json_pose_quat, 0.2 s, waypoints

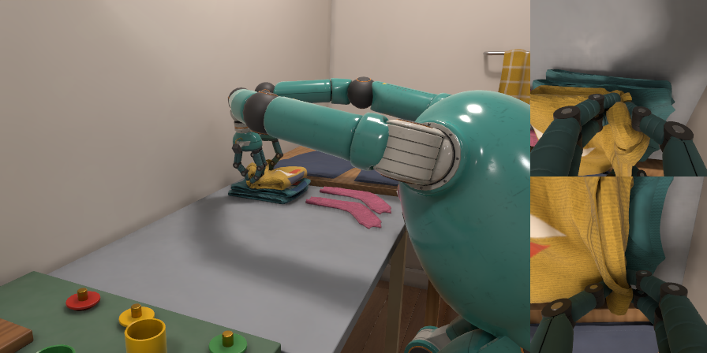R 676 -151 68, 0 -2 -100, 98 18 0, 4, tips 0 -13 144, 12 9 145, -12 7 146. L 634 -15 67, -3 -17 -99, 98 17 -5, 2, tips 0 12 144, 12 -6 145, -12 -8 147. Base. Camera -163 1045 425, 56 -79 -26, -82 -58 -1
{"right": {"position": [0.676, -0.151, 0.068], "rotation": [0.006, 0.641, 0.768, -0.007], "gripper": 0.004, "thumb": [0.000, -0.013, 0.144], "index": [0.012, 0.009, 0.145], "middle": [-0.012, 0.007, 0.146]}, "left": {"position": [0.634, -0.015, 0.067], "rotation": [0.044, 0.640, 0.763, -0.072], "gripper": 0.002, "thumb": [0.000, 0.012, 0.144], "index": [0.012, -0.006, 0.145], "middle": [-0.012, -0.008, 0.147]}, "base": [0.000, 0.000, 0.000]}

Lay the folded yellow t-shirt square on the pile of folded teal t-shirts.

{"right": {"position": [0.676, -0.152, 0.067], "rotation": [0.003, 0.639, 0.769, -0.004], "gripper": 0.000, "thumb": [0.000, 0.007, 0.133], "index": [0.012, -0.006, 0.138], "middle": [-0.012, -0.010, 0.137]}, "left": {"position": [0.635, -0.015, 0.066], "rotation": [0.047, 0.640, 0.763, -0.075], "gripper": 0.000, "thumb": [0.000, -0.009, 0.132], "index": [0.012, 0.008, 0.137], "middle": [-0.012, 0.010, 0.137]}}
